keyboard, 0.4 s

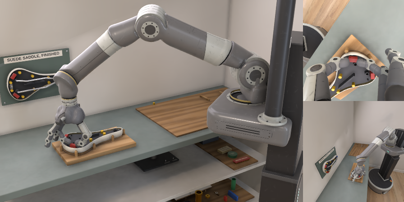R -319 741 1405, 0 100 0, -94 0 34, 18, tips 0 -23 158, 30 99 174, 0 18 160, -30 100 174. Base. Camera 803, 0 37 93, 100 1 0

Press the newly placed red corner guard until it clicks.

> f18 x14 thumb 0 1 -1 index 0 -3 1 middle 0 -1 0 ring 0 -3 1
